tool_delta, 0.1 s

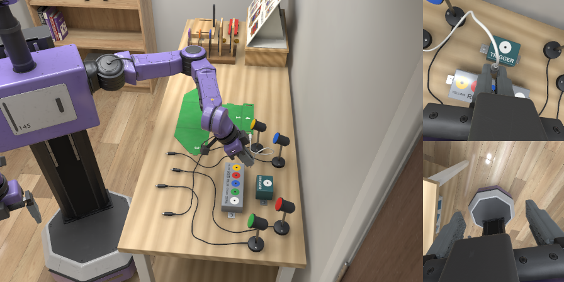R -478 765 494, 0 100 0, -91 0 -42, 94. L 119 875 805, 53 85 0, 3 -2 -100, 11. Base. Camera 1013, 0 70 71, 100 0 0

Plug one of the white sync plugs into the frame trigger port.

R500500500 L521522550495515514489 B500500500
